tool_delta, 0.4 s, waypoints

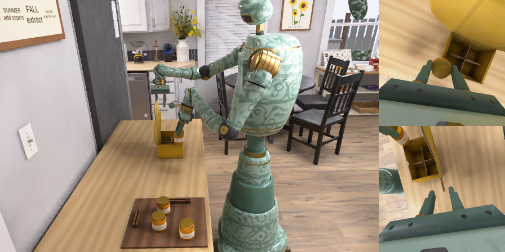R -188 505 1511, -2 93 -38, -100 -1 4, 34. L -75 570 1264, -36 93 -3, -11 -1 99, 46. Base. Camera 1597, -1 39 92, 100 3 0

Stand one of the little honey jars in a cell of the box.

R500500500 L499628506494500513488 B500500500
